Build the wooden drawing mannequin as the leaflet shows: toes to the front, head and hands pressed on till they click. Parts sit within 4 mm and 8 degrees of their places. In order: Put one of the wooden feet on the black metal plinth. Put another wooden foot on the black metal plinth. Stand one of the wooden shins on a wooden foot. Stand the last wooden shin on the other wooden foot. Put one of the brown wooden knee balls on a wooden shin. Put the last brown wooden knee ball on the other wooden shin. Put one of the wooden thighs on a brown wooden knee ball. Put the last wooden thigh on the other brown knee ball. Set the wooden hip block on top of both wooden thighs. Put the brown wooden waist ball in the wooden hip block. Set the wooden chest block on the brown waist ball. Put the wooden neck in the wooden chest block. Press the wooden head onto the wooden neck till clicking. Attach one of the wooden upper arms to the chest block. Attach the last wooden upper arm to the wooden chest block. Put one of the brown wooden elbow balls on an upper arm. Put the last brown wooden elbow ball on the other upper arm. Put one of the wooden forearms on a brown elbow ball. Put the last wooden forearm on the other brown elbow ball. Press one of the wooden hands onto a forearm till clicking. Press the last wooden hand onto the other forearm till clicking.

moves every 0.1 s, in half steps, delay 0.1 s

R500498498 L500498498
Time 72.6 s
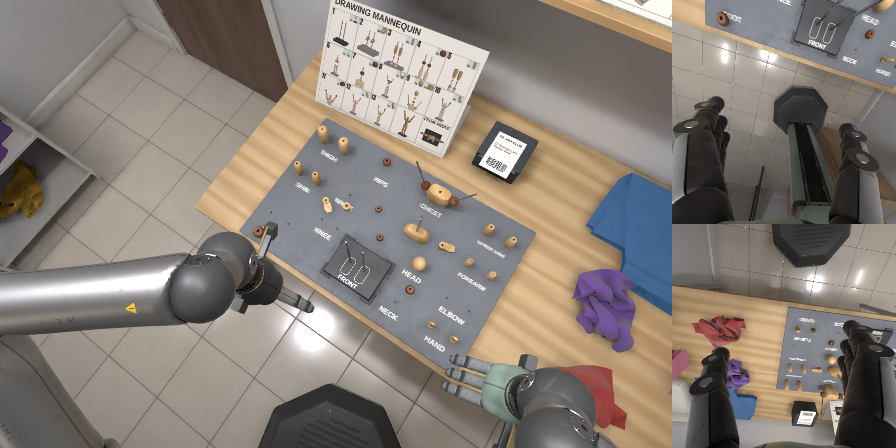C570 R547686246501600499408501538126t500425645i523574647m500574647r477574647e585609184 L452682289500600500593500462126t500576645i523426647m500426647r477426647e380607272

B501504498
B503514493
L496500499 B507527485
R490498503 B511539479
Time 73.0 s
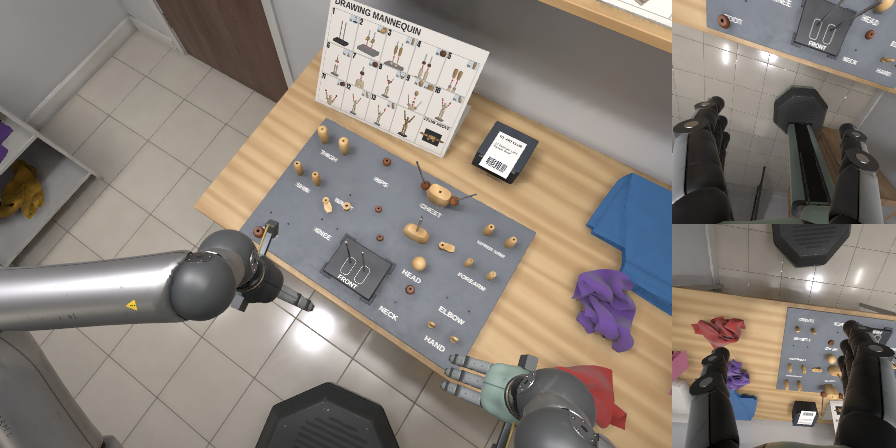C570 R545686247500600500409500540126t500425645i523574647m500574647r477574647e580609184 L451682291499600500592501460126t500576645i523426647m500426647r477426647e378607278

B514549474
B515556471
B516559468
B516558468
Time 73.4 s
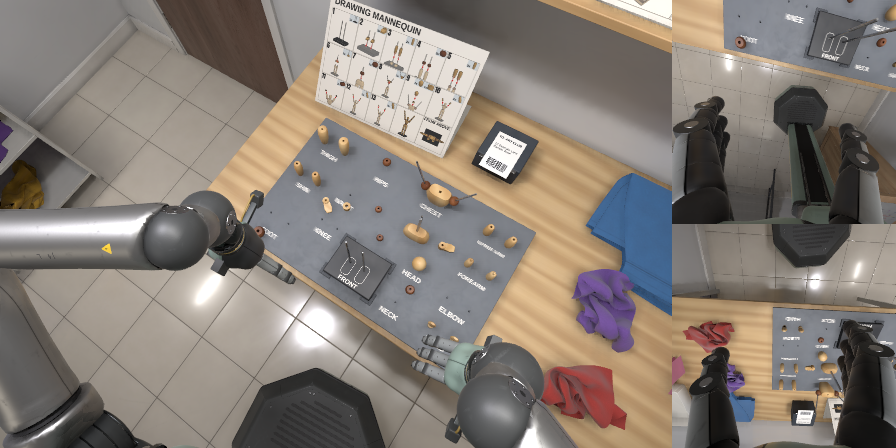C570 R531686255501600499412501548126t500425645i523574647m500574647r477574647e562609189 L442683308500600500588500452126t500576645i523426647m500426647r477426647e368607299

B515553470
B514548474
B511538479
B507527485
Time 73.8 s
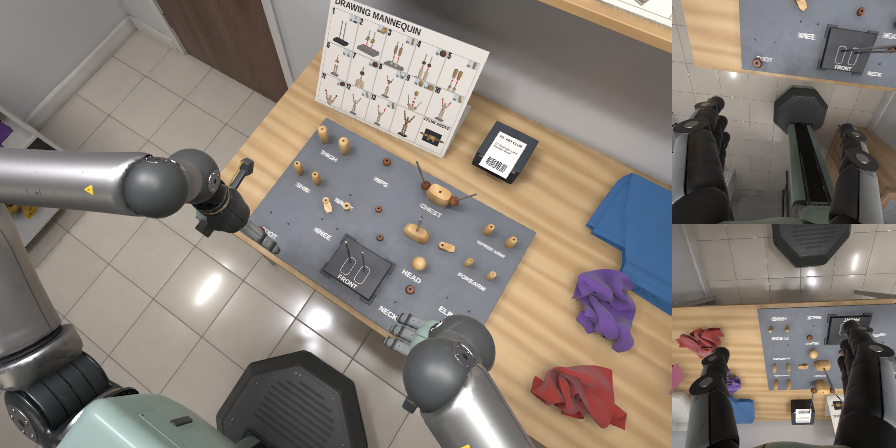C570 R521686263501600499417501555126t500425645i523574647m500574647r477574647e547609194 L436683323500600500584500445126t500576645i523426647m500426647r477426647e362607319

B503514492
hold
hold
hold
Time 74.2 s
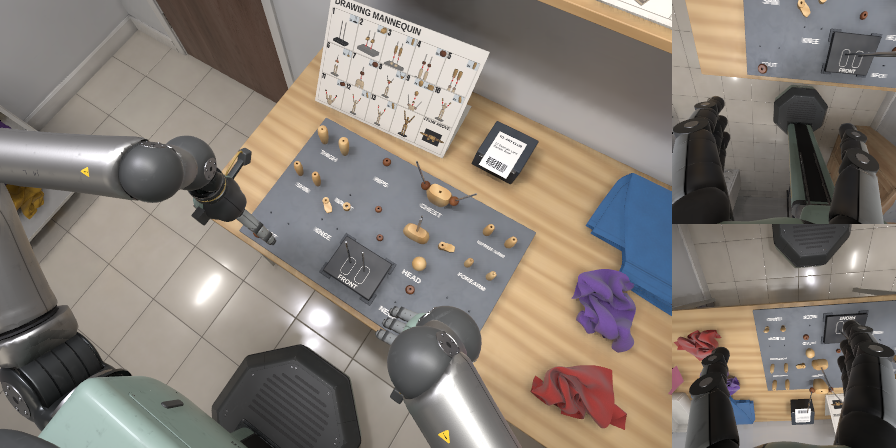C570 R520686263500600499417501556126t500425645i523574647m500574647r477574647e544609194 L436682324499600500583500444126t500576645i523426647m500426647r477426647e362607323

hold
hold
hold
hold
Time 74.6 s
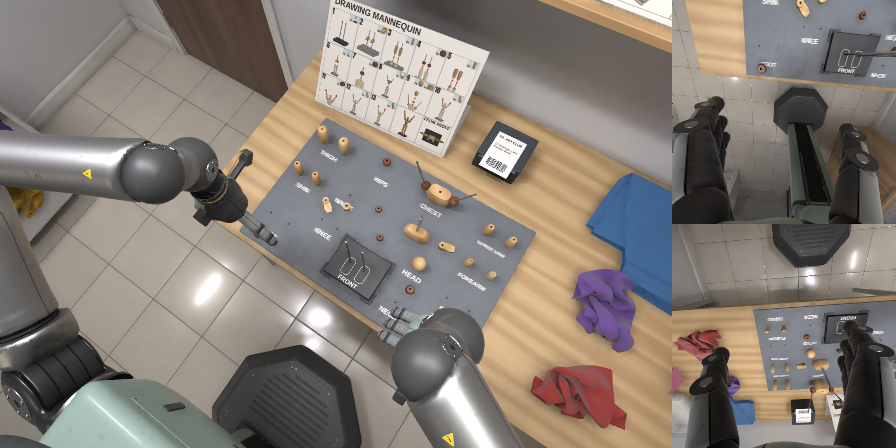C570 R520686264500600499417501556126t500425645i523574647m500574647r477574647e544609194 L436682325499600500583500444126t500576645i523426647m500426647r477426647e362607323

hold
hold
hold
E492500
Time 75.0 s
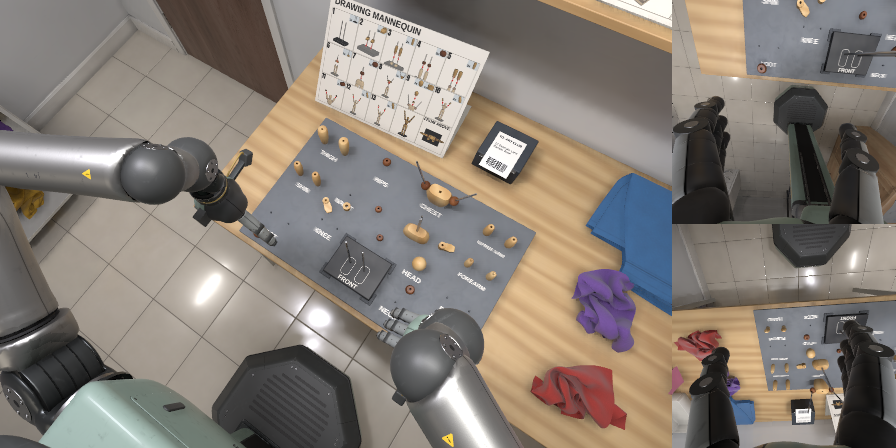C570 R520686263500600499417501556126t500425645i523574647m500574647r477574647e544609194 L436682324499600500583500444126t500576645i523426647m500426647r477426647e362607323

E476499
E463498
E466498
hold
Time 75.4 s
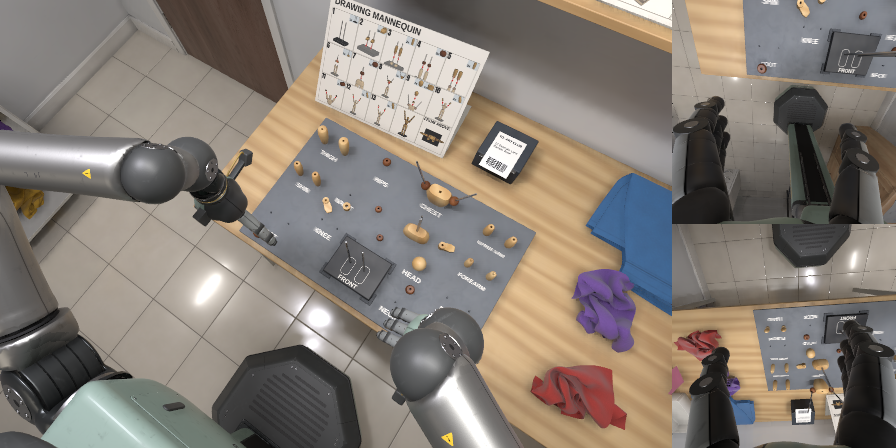C570 R520686263500600499417501556126t500425645i523574647m500574647r477574647e544609194 L436682324499600500583500444126t500576645i523426647m500426647r477426647e362607323

hold
hold
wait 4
Li500498499r500498499
Li500490495r500490495
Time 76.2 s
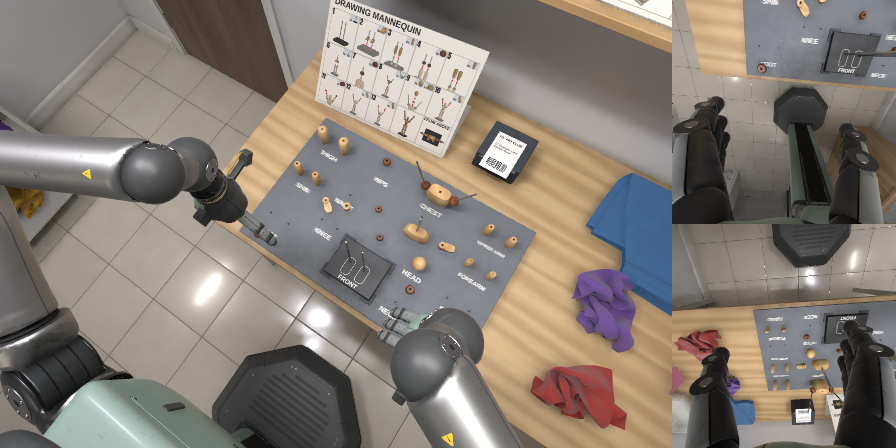C570 R520686263500600499417501556126t500425645i523574647m500574647r477574647e544609194 L436682324499600500583500444126t500576645i523426646m500426647r477426646e362607323

Li500486493r500486493
Li500480489r500480489
Li500485491r500485491
Li500487491r500487491
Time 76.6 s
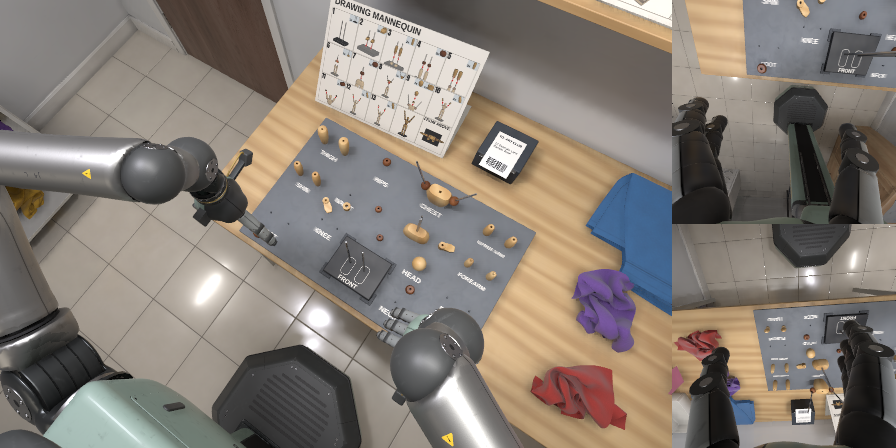C570 R520686263500600499417501556126t500425645i523574647m500574647r477574647e544609194 L436682324499600500583500444126t500576645i523407637m500426647r477407637e362607323

Li500491492r500491492
hold
Li500496497r500496497
Ri500503499r500503499
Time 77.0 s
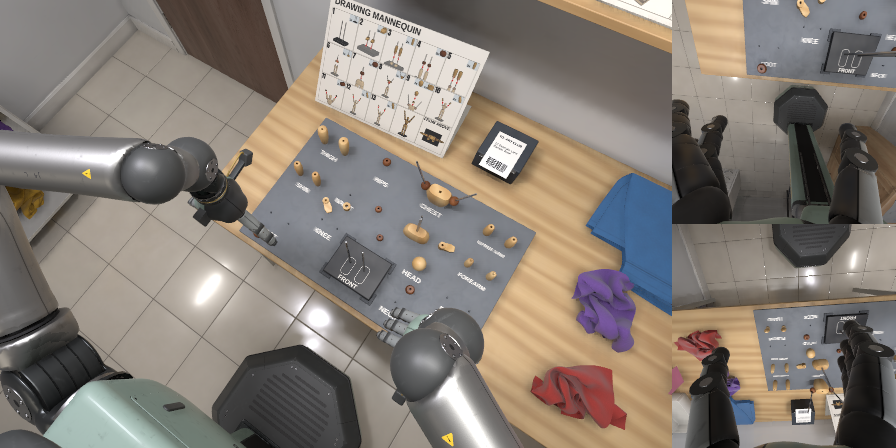C570 R520686263500600499417501556126t500425645i523574647m500574647r477574647e544609194 L436682324499600500583500444126t500576645i523398629m500426647r477398629e362607323

Ri500511495r500511495
Ri500517491r500517491
Ri500521487r500521487
Ri500517489r500517489
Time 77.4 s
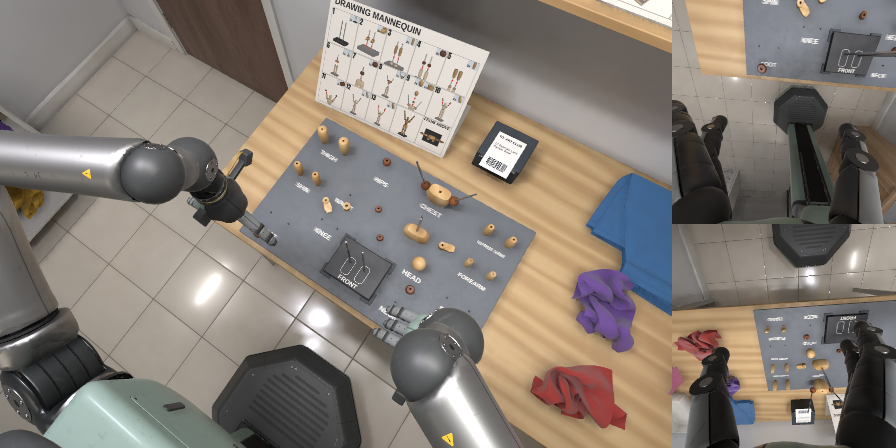C570 R520686263500600499417501556126t500425645i523589639m500574647r477589639e544609194 L436682324499600500583500444126t500576645i523397629m500426647r477397629e362607323

Ri500512492r500512492
Ri500507494r500507494
Ri500504496r500504496
hold
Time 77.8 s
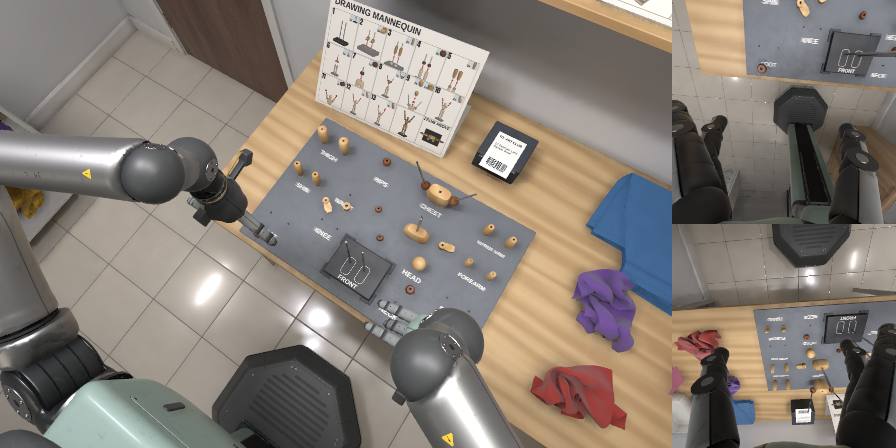C570 R520686263500600499417501556126t500424645i523601631m500574647r477601631e544609194 L436682324499600500583500444126t500576645i523397629m500426647r477397629e362607323

R504500499502496499500t500504500m500496500 L498500504502500499500t500496500m500504500
R514500503502492499500t500507500m500493500e496494498 L495500513503500498500t500493500m500508500e493496497
R532500507505484497500t500510500m500490500e490486490 L490502528508500494500t500490500m500510500e482490488
R548500513508474494500t500511500m500490500e487482482 L487506548513500491500t500489500m500510500e470486482
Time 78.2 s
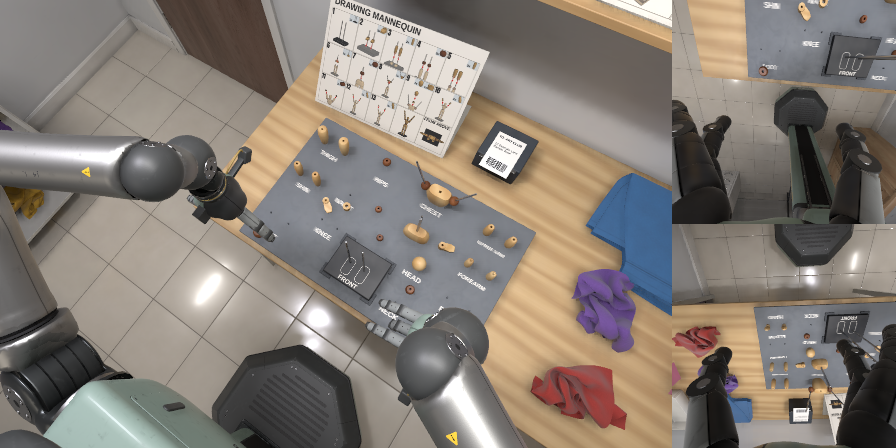C570 R523686264501600500415501552121t500429645i523602629m500568647r477602629e544609194 L435683327501600502583501444121t500571645i523397629m500432647r477397629e361607322

R558500513509468496500t500509500m500490500e494490480 L481508567518500487500t500491500m500510500e463490482
R565502516509466496500t500508500m500489500e503502483 L479508585521500485500t500492500m500511500e453506491
R567502517511466495500t500506499m500489499e511514485 L477510594525500483500t500494500m500511500e451524502
R567502517512466496500t500506499m500489499e511516485 L477514596525500483500t500494500m500511500e449536506
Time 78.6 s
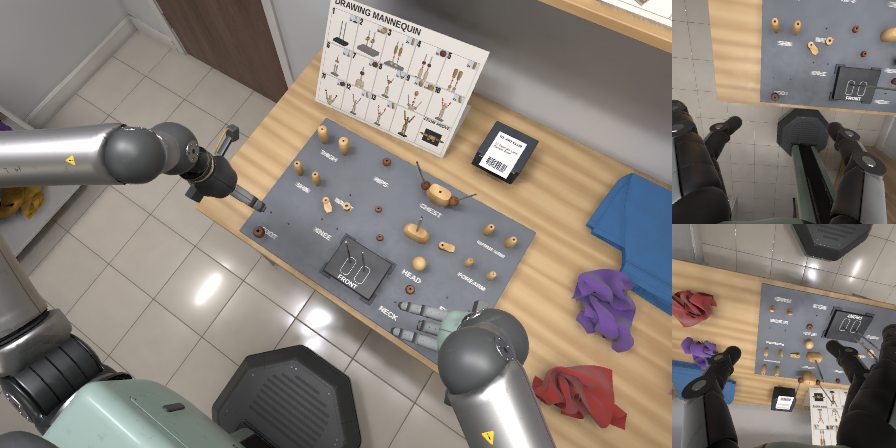C570 R538687269503600508404500527095t500441646i523603629m500554647r477602629e544608189 L431685346512598518583500444095t500559646i523397629m500446647r477397629e349607319

R567504517512466496500t500506500m500489500 L476514595525500483500t500494499m500511500e450540508
R566502515512466496500t500507500m500489500 L475512595525500483500t500493499m500511500
R566502515511466498500t500508500m500489500e517526496 L479508585523500484500t500492499m500511500e456552511
R567502517512466499500t500509500m500488500 L481508574523500487500t500491500m500512500e462556512
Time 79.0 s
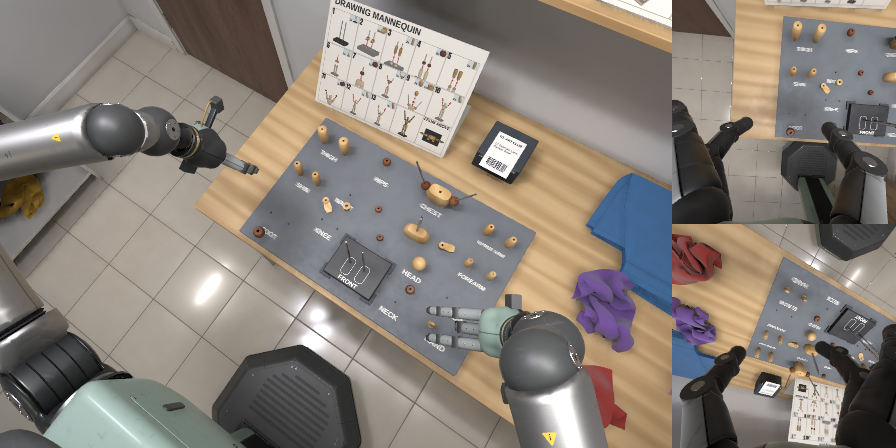C570 R551688272501599516400500505079t500446645i523603629m500542646r477602629e546610186 L427687365522592532583500444078t500553645i523397629m500457647r477397629e341614320

R566502515512466499500t500509499m500490500 L485506556518500490500t500491500m500511500e472546509
R565502513512466499500t500509500m500495500 L489504534510500493500t500491500m500505500e483530507
R551502511510472500500t500509500m500496500 L495500513505500497500t500491500m500504500e492518506
R535500508507482500500t500509500 L498500504t500491500e499506503
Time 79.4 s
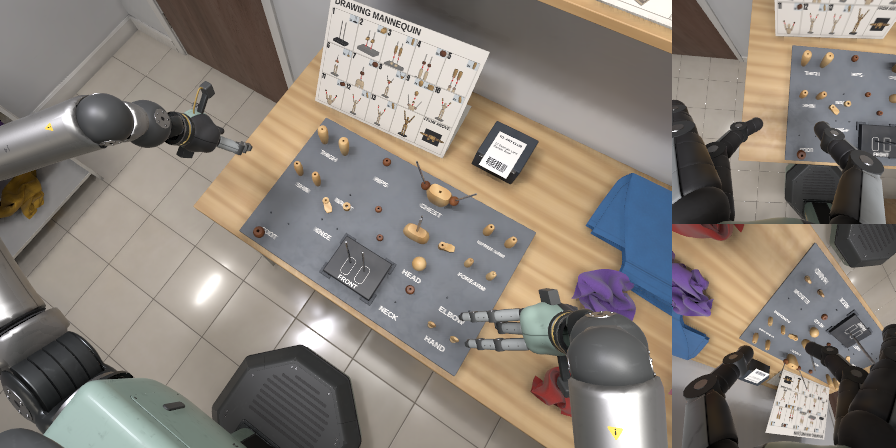C570 R566689277494597524403500477058t500457645i523603629m500532646r477602629e548615187 L424689376528587541582500443057t500543645i523397629m500468647r477397629e334624322

R518500502503490501500t500510500e506512513 Lt500490500
Rt500503499i500500501m500494499r500500501 L499496498t500497500m500507499
Rt500511498i500498502m500481495r500498502 Lt500490498i500503502m500518495r500503502
R497498499t500502500i500500501m500501500r500500501 Lt500498500i500500499m500499500r500500499
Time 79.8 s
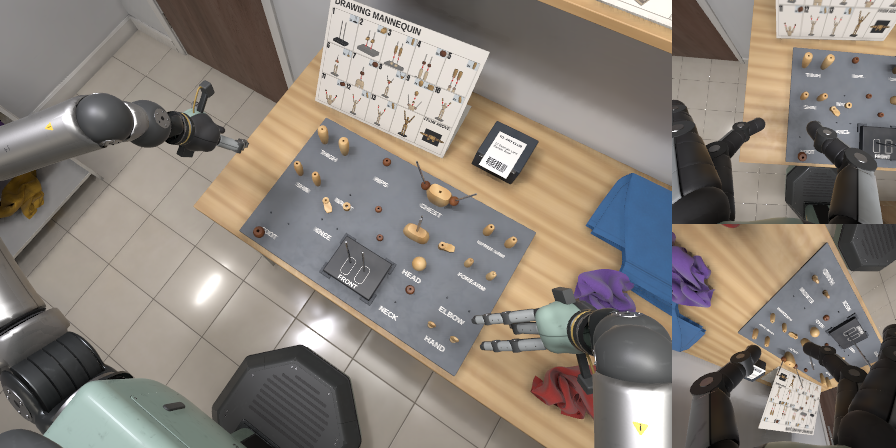C570 R569689277492597525404499473047t500464645i523603629m500528646r477603629e549617188 L424689376528587541582500443046t500536645i523397629m500472646r477397629e334624322

Rm500503501 Lt500496499i500499499m500499500r500499499
Rt500500501m500510503 Lt500500501m500490502
Rm500505501
R496498498 L499498496
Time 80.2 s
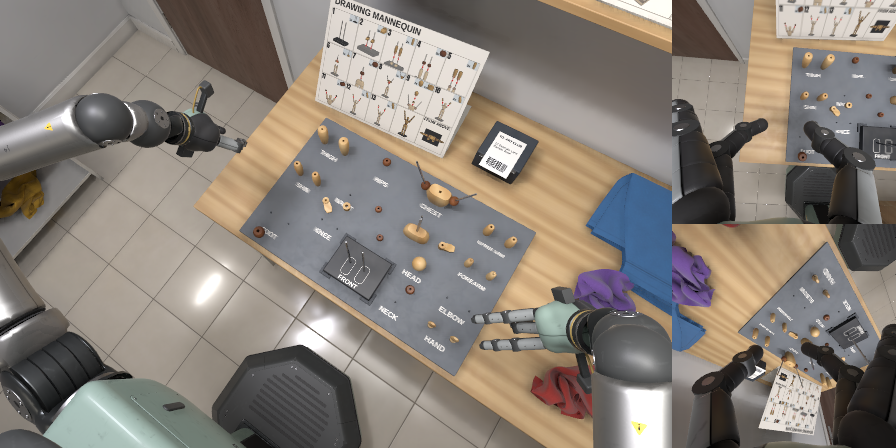C570 R569689277493597525404500473045t500467645i523603629m500529647r477603629e549616188 L424689376528587541582500443043t500533645i523399631m500472646r477399631e334624322

Rt500501500
L498496497502500499500
hold
hold
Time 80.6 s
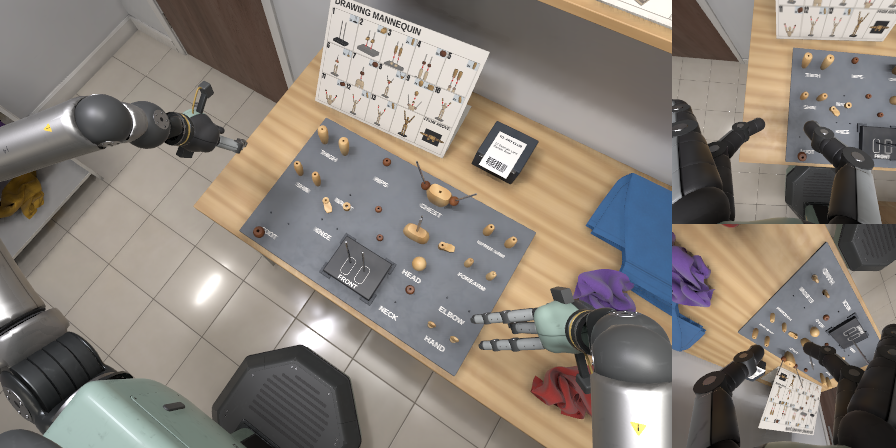C570 R568689277493597525404500473045t500467645i523603629m500530647r477603629e549616188 L424689376528587541582500443045t500533645i523399631m500470646r477399631e334624322

L499502498
R499510498e499510506 L499510498e505512504
R499524498e499526506 L499524498e507526503
R499532498e499536506 L499532498r500498498e506534501
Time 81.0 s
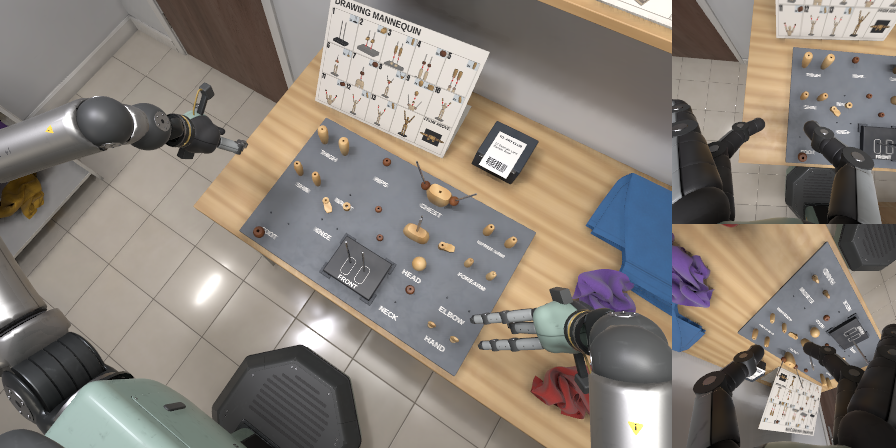C570 R568692277493597525404500473045t500467645i523603629m500530647r477603629e549619188 L424692376528587541582500443045t500533645i523399631m500470646r477399631e333627322

R499528498e501532504 L499528498e506530501
R499516498e499518503 L499514498e504516502
R498504497
R498498497
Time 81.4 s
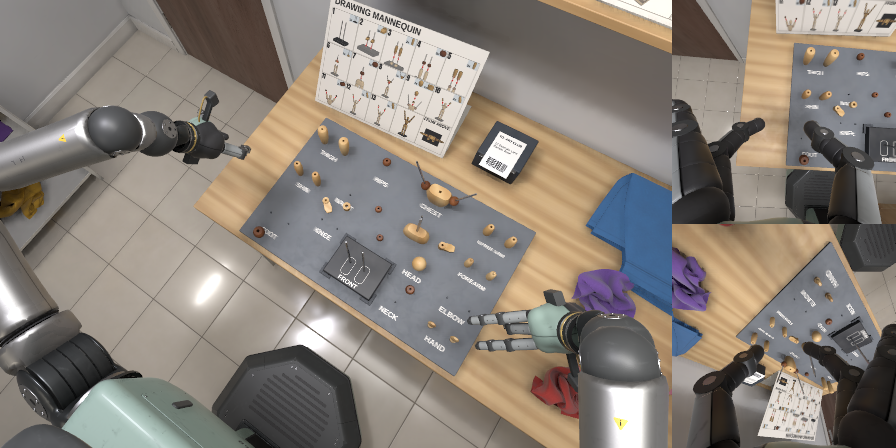C570 R568696277493597525404500473045t500467645i523603629m500530647r477603629e549623187 L424696376528586541582500443045t500533645i523399631m500470646r477399631e333632322

hold
hold
L507508495500496500500t500499499r500498498
L516518491500492500500t500495499m500504500
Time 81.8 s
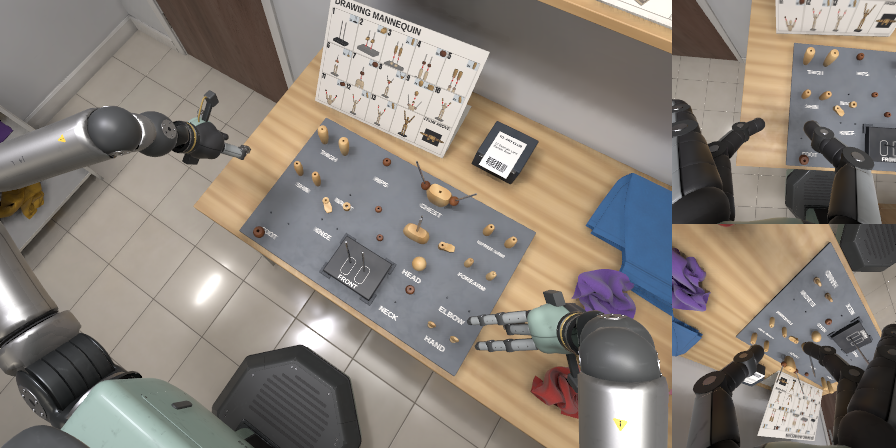C570 R568696277493597525404500473045t500467645i523603629m500530647r477603629e549623188 L425696376528587542583500444045t500533645i523399631m500470646r477399631e334631322

L530534487500486500500t500494500m500505500
L545550484500478500500
L557564480500472500500t500495500m500505500
L565574477500468500500t500497499i500499499m500504499
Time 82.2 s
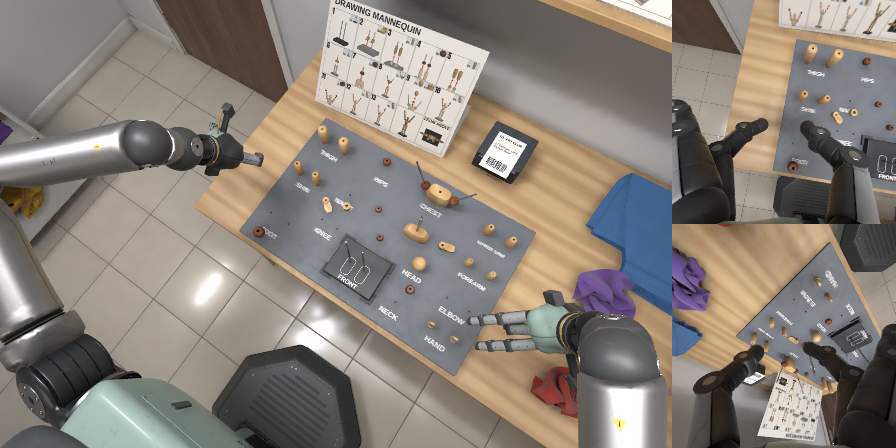C570 R568696277493597525404500473045t500467645i523603629m500530647r477603629e549623188 L434707373521587545591500458034t500527645i523399631m500475646r477400632e348629328

L568578475500466500500t500491497i500501501m500514496r500500499
L569578474500466500500t500499500i500498498m500501500r500497498e638506524
L568578475500466500500t500494499i500499499m500507498r500498498e640516515
L566578476502468499500t500502501i500497498m500494502r500497498
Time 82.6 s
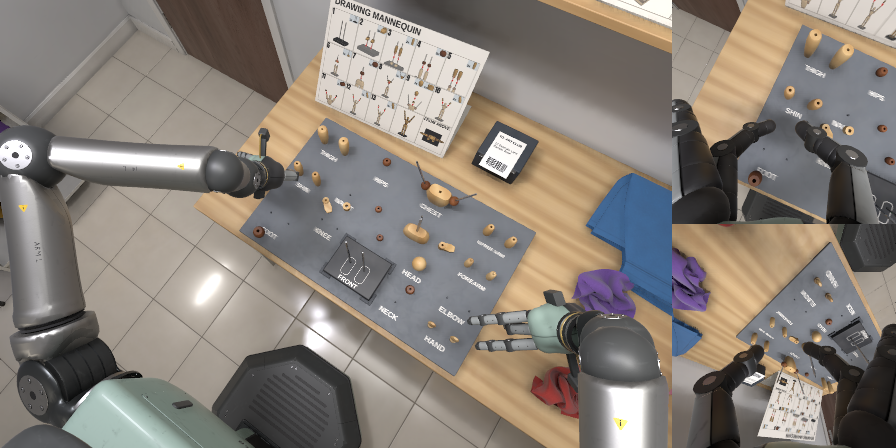C570 R568696277493597525404500473045t500467645i523603629m500530647r477603629e549623187 L449725368508587549598501482023t500523644i523400631m500482645r477401632e376630333

L566578476502468499500i500497497r500496496
L565576477500468500500t500503501i500498498m500495502
L560568481500470500500r500498498
L549556483502476499500r500499499
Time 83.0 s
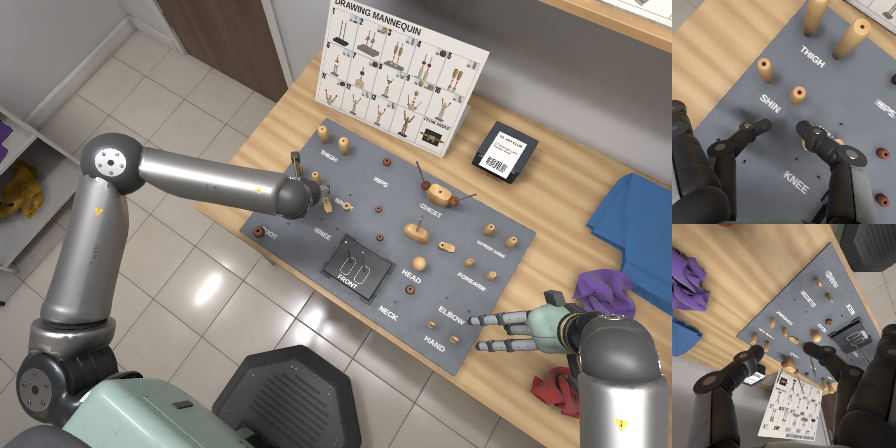C570 R568696277493597525404500473045t500467645i523603629m500530647r477603629e549623187 L464742363496587549600501506029t500524645i523398629m500478646r477398629e403641332

L533540487502484499500
L517522493500490500500
L505508497
hold
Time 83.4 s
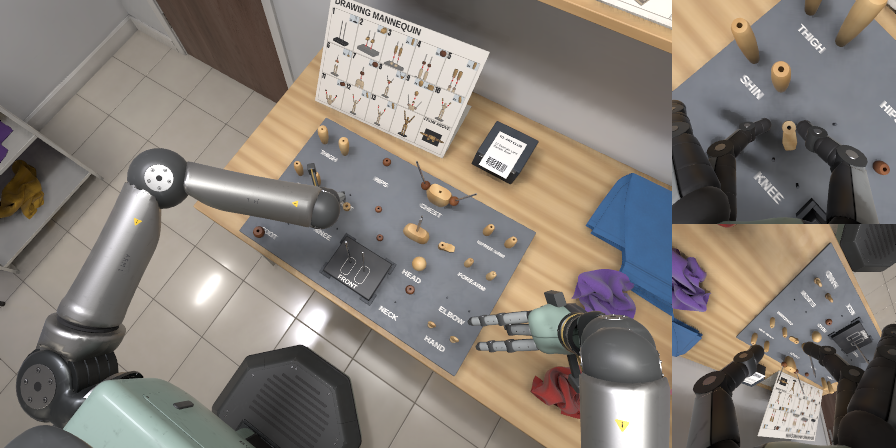C570 R568696277493597525404500473045t500467645i523603629m500530647r477603629e549623187 L469748361492587549599501515029t500524645i523397629m500477647r477398629e412647330

hold
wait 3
L497498502
hold
L496498501
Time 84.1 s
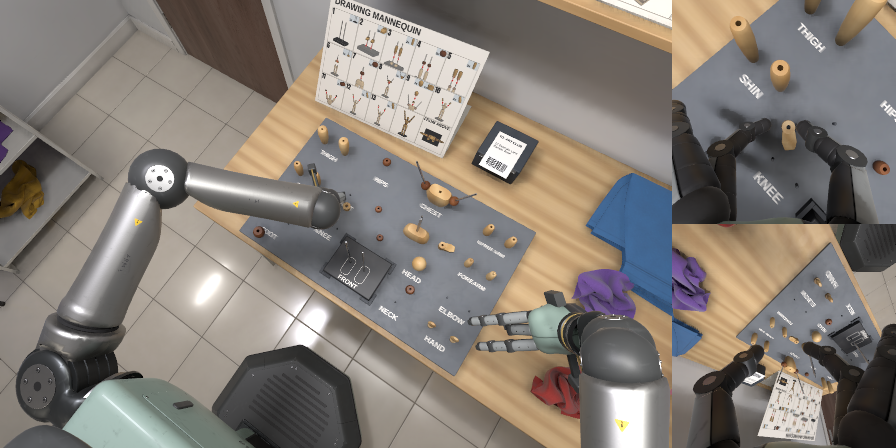C570 R568696277493597525404500473045t500467645i523603629m500530647r477603629e549623187 L469748362492587549599501515029t500524645i523397629m500477647r477398629e412647330

hold
hold
L497500499
L500504500
L503506498502498499500
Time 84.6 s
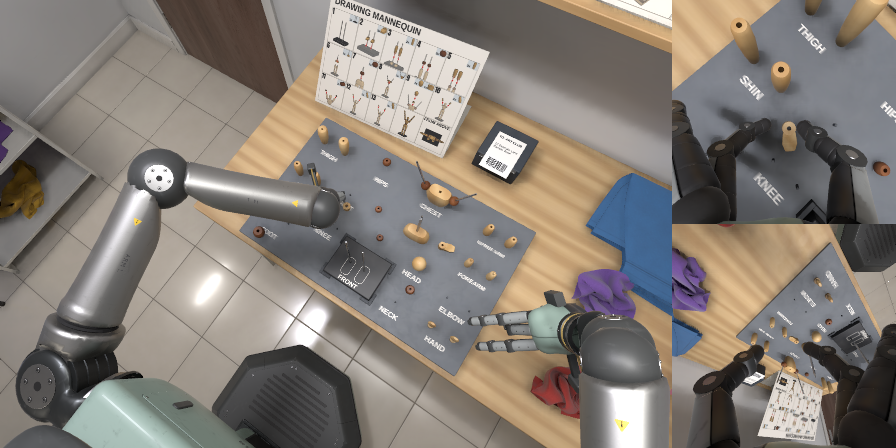C570 R568696277493597525404500473045t500467645i523603629m500530647r477603629e549623187 L469748362492587549599501515029t500524645i523397629m500477647r477398629e412647330

L505508497
L503508498
L502508499
L500508500
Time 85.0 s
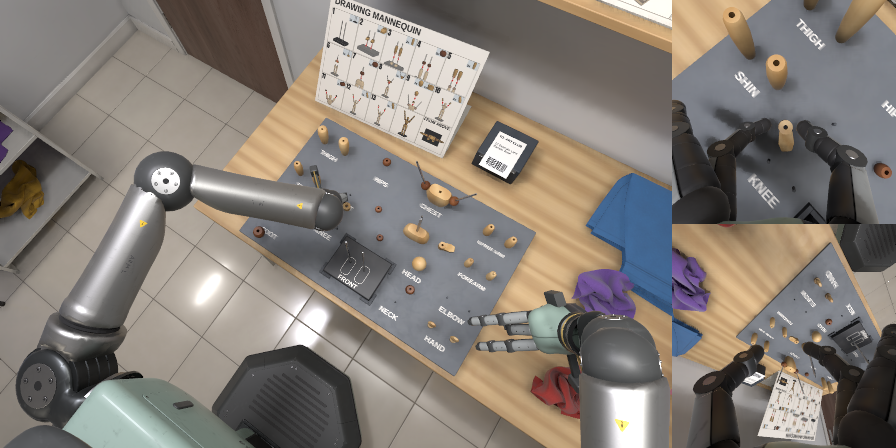C570 R568696277493597525404500473045t500467645i523603629m500530647r477603629e549623187 L470750362492586550599500516029t500524645i523397629m500477647r477398629e414649330

L499510498
L499510498
L499510498
L497508499
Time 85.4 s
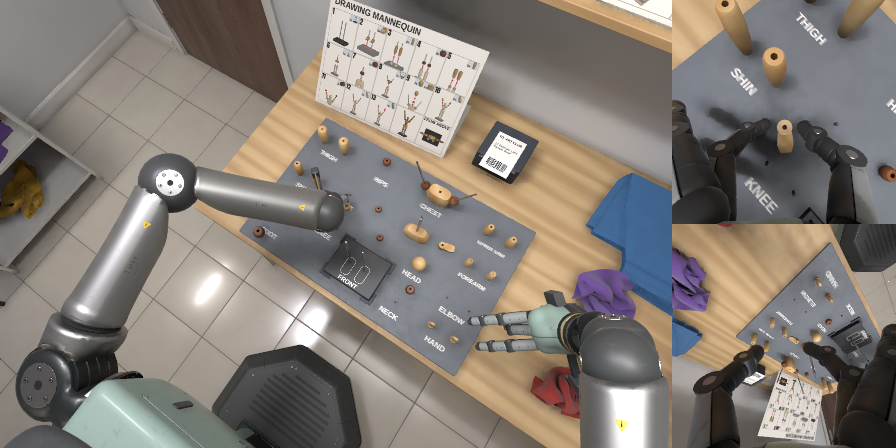C570 R568696277493597525404500473045t500467645i523603629m500530647r477603629e549623187 L471753361492586550599500516029t500524645i523397629m500477647r477398629e415650329

hold
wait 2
Lt500498500m500502500
Lt500496500m500505500
hold
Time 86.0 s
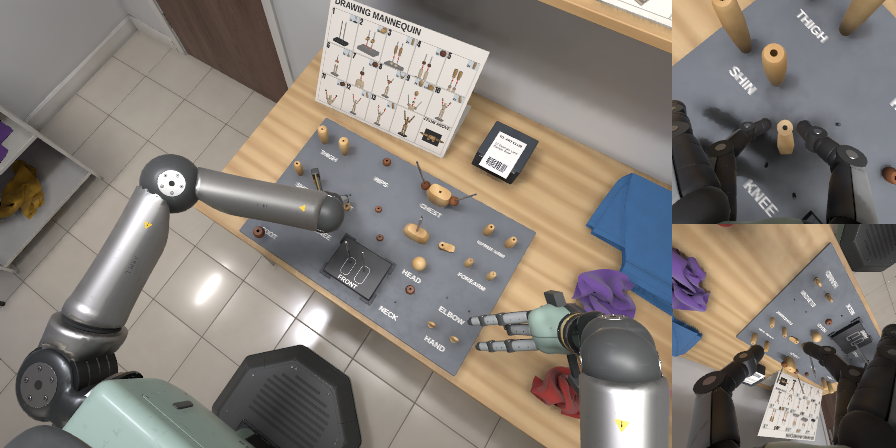C570 R568696277493597525404500473045t500467645i523603629m500530647r477603629e549623187 L471753362492586550599500516026t500523645i523397629m500479647r477398629e415651330

Lt500496500m500505500
Lt500496500m500505500
Lt500496500m500505500
Lt500496500m500505500
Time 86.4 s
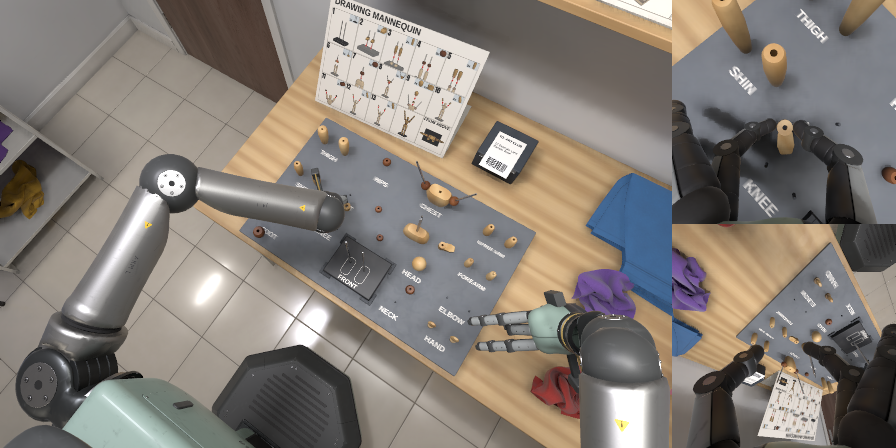C570 R568696277493597525404500473045t500467645i523603629m500530647r477603629e549623187 L471753362492586550599500516017t500519645i523397629m500484647r477398629e415651330

Lt500500501m500501500
Lt500496499i500502502m500508497r500502502
Lt500491496i500506505m500515493r500506505
Lt500487495m500519491
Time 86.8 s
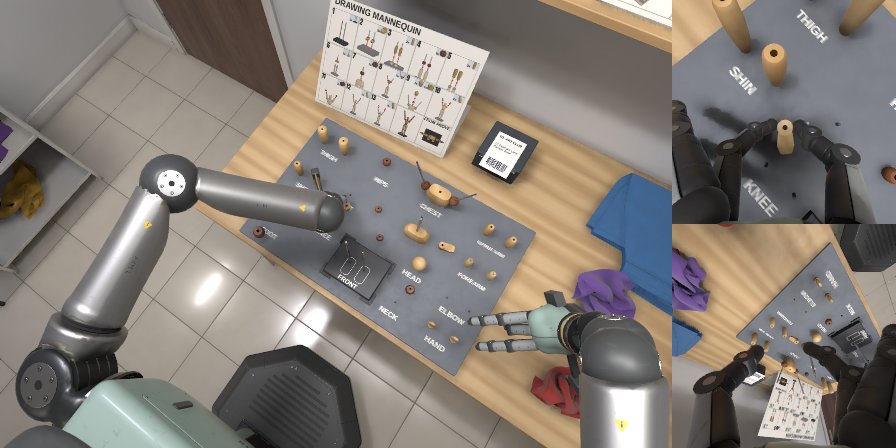C570 R568696277493597525404500473045t500467645i523603629m500530647r477603629e549623187 L471753361492586550599500516015t500518645i523398630m500486647r477398630e415651330

Lt500488495i500506505r500506505
Lt500487495i500506505m500518492r500506505
Li500506505r500507505
Li500507505r500507505
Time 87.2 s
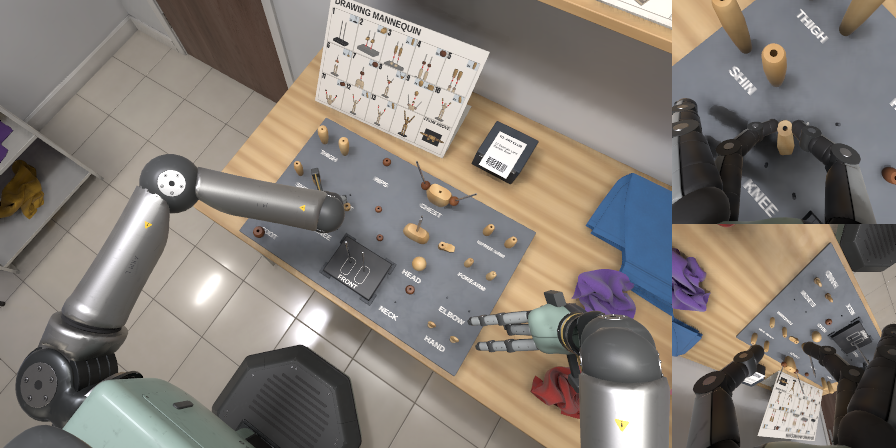C570 R568696277493597525404500473045t500467645i523603629m500530647r477603629e549623187 L471753362492586550599500516013t500517644i523406636m500487646r477407637e415651330

Lr500507504
L499494498r500507504
L499484498i500503502r500507504
L501470497499502498500i500503502r500507504
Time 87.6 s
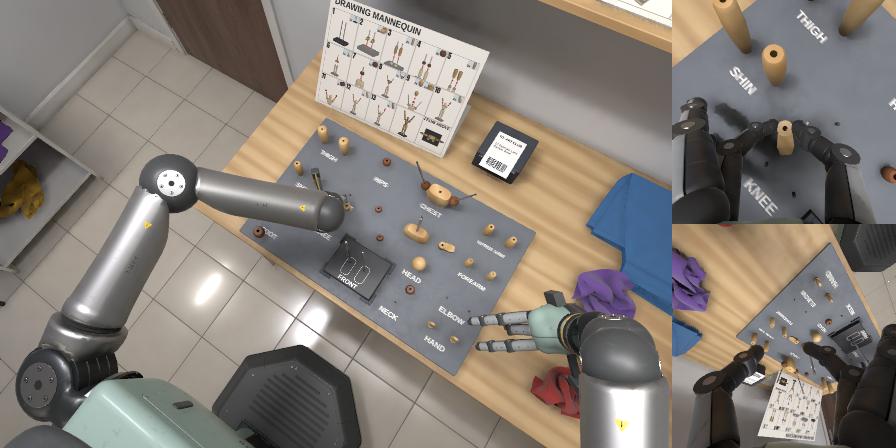C570 R568696277493597525404500473045t500467645i523603629m500530647r477603629e549623187 L471752361492586550599500515012t500517644i523411640m500487646r477414641e414650329

L503450493499506498500r500506503
L507430483500514500500e488450494
L516414470500524500500
L524406457500532500500r500503501
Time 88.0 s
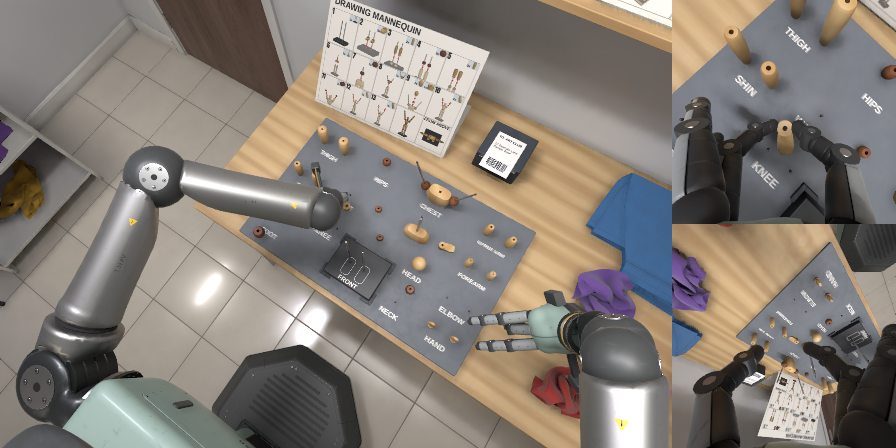C570 R568696277493597525404500473045t500467645i523603629m500530647r477603629e549623187 L473741359496587550600500508012t500517644i523414642m500487646r477420644e412643329

L526404453500536500500
L524406450500538500500
L520412445500538500500
L516418435499538498500e473432472
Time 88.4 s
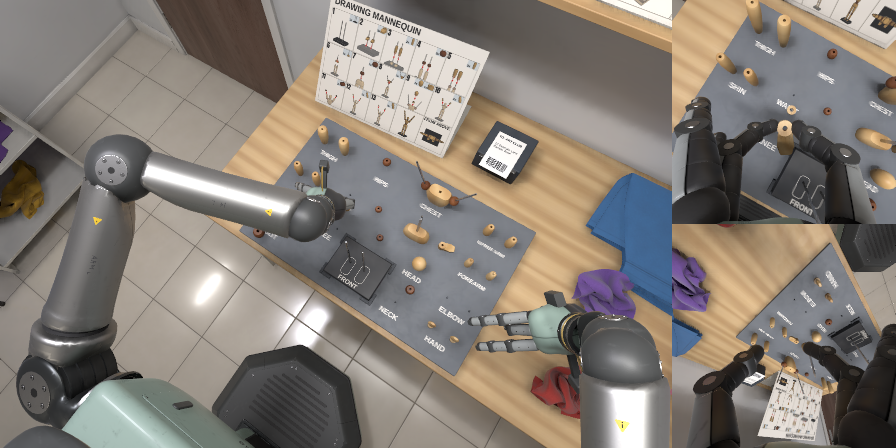C570 R568696277493597525404499473045t500467645i523603629m500530647r477603629e549623187 L479718346512586549597500476012t500517644i523414642m500487646r477422645e404627326

L512428429499538498500e473430468
L508434419500538500500
L501442414498536501500
L500448412498536501500
